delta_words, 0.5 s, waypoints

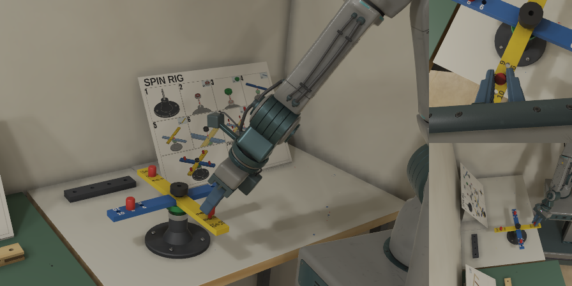R 17 502 950, -46 86 22, 43 0 90, 17. Camera 641, 2 37 93, 100 -5 0

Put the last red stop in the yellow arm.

R down 10 close 17
